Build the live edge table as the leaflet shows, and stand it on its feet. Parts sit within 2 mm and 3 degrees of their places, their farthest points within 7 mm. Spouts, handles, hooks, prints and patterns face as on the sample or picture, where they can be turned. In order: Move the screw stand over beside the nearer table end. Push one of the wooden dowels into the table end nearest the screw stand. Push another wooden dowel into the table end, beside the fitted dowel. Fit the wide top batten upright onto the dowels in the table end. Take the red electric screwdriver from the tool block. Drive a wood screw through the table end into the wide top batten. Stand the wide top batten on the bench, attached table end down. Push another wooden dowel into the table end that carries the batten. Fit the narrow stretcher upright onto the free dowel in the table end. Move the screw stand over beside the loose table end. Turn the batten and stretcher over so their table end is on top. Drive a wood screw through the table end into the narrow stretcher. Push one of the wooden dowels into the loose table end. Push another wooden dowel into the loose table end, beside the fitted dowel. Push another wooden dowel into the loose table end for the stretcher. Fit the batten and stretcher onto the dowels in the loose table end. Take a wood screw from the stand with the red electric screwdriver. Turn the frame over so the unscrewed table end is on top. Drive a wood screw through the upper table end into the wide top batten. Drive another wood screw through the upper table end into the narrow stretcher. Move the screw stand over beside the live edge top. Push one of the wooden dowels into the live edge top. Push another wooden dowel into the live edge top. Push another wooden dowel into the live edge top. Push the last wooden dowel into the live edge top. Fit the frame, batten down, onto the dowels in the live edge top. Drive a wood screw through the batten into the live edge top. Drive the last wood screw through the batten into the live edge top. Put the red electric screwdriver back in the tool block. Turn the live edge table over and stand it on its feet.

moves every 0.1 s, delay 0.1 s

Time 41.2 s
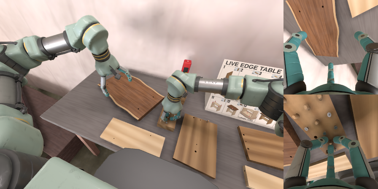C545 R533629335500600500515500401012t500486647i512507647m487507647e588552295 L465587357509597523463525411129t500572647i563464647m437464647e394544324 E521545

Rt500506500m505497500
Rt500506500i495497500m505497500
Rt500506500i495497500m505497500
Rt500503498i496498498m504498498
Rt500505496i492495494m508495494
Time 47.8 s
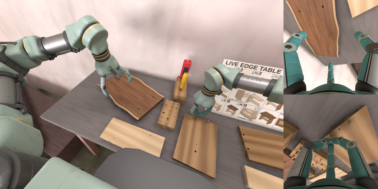C545 R570626340500600500489500401004t500491646i509505647m491505647e608549282 L465587357509597523463525411129t500572647i563464647m437464647e394545324 E521545

R501506498t500505500i496498500m504497500
R500508498t500504498i495497497m505497497
R500509498t500504498i494496497m506496497
R501509499t500506497i491495495m509495495
R501511498i493496497m508495496
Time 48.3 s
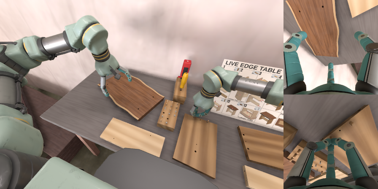C545 R570629340500600500489500401000t500494646i506503646m494504646e608551283 L465587357509597523463525411129t500572647i563464647m437464647e394545324 E521545

R501513499
R501514499
R501514499m507495496
R501513498
hold
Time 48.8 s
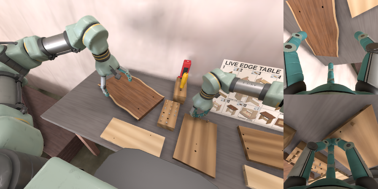C545 R571631341500600501489501401000t500495646i505503646m495504646e608553284 L465587357509597523463525411129t500572647i563464647m437464647e394545325 E521545

hold
Lt500502499i502499499m498499499
Lt500512496i510494497m490494497
Lt500525489i522487490m478487490
Lt500530485i528484485m472484485
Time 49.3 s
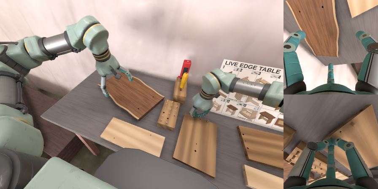C545 R571631341500600501489501401000t500495646i505503646m495504646e608553284 L465587357509597523463525411142t500589640i577456642m423456642e395545325 E521545

Lt500525485i524486485m476486485
Lt500514489i514492489m486492489
Rt500504498i494497497
Rt500504497m507496496 Lt500502498
Rt500503497
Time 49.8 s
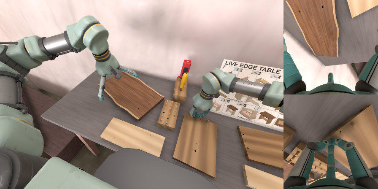C545 R571631341500600501489501401000t500495645i506503646m495504646e608553284 L465587357509597523463525411142t500609627i594446630m406446630e394545325 E521545

R501507498 L503501497499497500500t500491508i492504505m508504505
R501498498 L506504492499494499500t500488510i489507508m511507508
R505490497t500504499i493497497 L512509484497487499500t500488509i489506508m511507508
R512484494m507495497 L519515474496480498500t500489508i490506508m510506508
R523481489t500505498i492496496m507495496 L526522464494472497500t500492505i489506506m511506506
R535480484t500506497i491495495m508494495 L531528456493466496500t500500501i498501502m502501502
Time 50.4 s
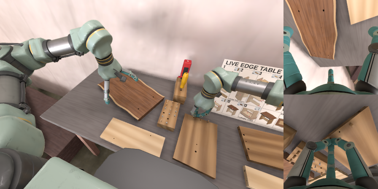C545 R574626338500600500489500401000t500494646i506504647m494504647e611549280 L471592348506598520486520403142t500592640i580454640m420454640e399547327 E521545

R543482481t500508497i490494494m510493494 L534532453492462495500t500498501i496503503m504502503
R544486481t500509496i488493493m511493493 L535533452492460496500t500484506i477513508m523513508
R538490484i487493492m512492492 L535534453492460496500t500498502i500500501m500500501
R528493488t500510494i486492491m513491491 L535534453493460497500t500489505i488507505m512507505e552542516
R517495492t500504498i494496497m506495497 L535534453493459498500t500508497i512493495m488493495e555545512
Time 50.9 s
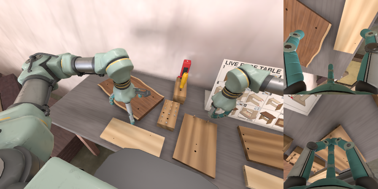C545 R592621332500600500489500401000t500494647i506504647m494505647e621545269 L486608327503599511546508412142t500585644i571459646m429459646e418562337 E521545

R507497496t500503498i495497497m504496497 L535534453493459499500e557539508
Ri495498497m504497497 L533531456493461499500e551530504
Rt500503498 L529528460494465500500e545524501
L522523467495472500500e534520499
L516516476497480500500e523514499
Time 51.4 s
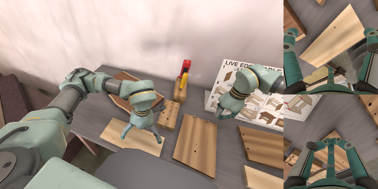C545 R594620331500600500489500401000t500493646i507504647m494505647e621545268 L500622309500600502586501448142t500591642i578455642m422455642e441576339 E521545

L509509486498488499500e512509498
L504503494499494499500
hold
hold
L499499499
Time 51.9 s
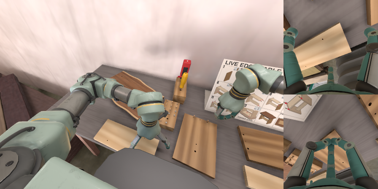C545 R594620331500600500489500401000t500493646i507504647m494505647e622545268 L504625304500600499592500462142t500591641i578455642m422455642e444579339 E521545

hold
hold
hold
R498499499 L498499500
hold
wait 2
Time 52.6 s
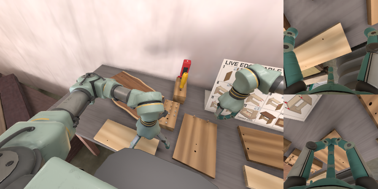C545 R593620331500600500489500401000t500493646i507504647m494505647e621545268 L503625304500600499592500462142t500591641i578455642m422455642e444579339 E521545

hold
B497502500
B488508500
B479513500
B479514500
Ri495498497 B488508500
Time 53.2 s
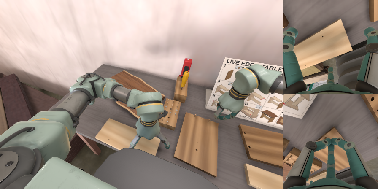C545 R592621330499600500489500401000t500493646i507504647m494505647e619545266 L502625304500600499592500462142t500591641i578455642m422455642e441578337 E521545

Rt500503498
hold
hold
hold
hold
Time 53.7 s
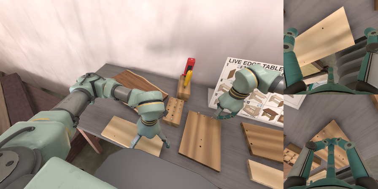C545 R593621331499600499489499401000t500493646i507504647m494505647e620545267 L503626305500600499592500462142t500591641i578455642m422455642e443578338 E521545

hold
hold
hold
L501500501
hold
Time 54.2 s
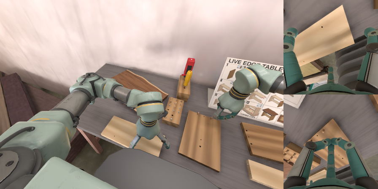C545 R593620331500600500489500401000t500493646i507504647m494505647e622545268 L503625305500600499592500462142t500591641i578455642m422455642e444579339 E521545

hold
E497505
E488521
E478538
E475542
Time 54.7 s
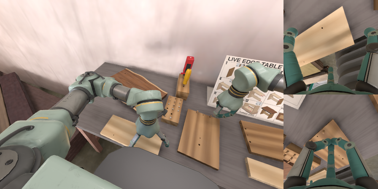C549 R589619335500600500493500400000t500493646i507504647m494505647e620544274 L500624305500600499594500465142t500591641i578455642m422455642e440577338 E519549

E482530
hold
hold
hold
hold
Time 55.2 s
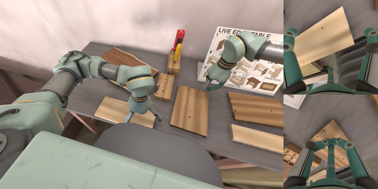C555 R583617342500600500499500400000t500493646i507504647m494505647e617541283 L496622307500600499596500471142t500591641i578455642m422455642e433575335 E516555

hold
hold
Lt500505496i505497496m495497496
Rm505496498 Lt500514489i513492490m487492490
Lt500517486i517490487m483490487
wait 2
Lm498499498
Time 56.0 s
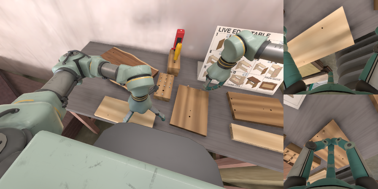C555 R583617342500600500499500400000t500493646i507504647m494504647e617541283 L496622307500600499596500471142t500608628i594445630m406445630e433575335 E516555

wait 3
L499499500t500494506i494504504m506503504
L499499501500501500500t500487511i488507509m512507509
L499499502
L499499502501501500500t500487509i490506508m510506508
L499499502501501500500t500495504
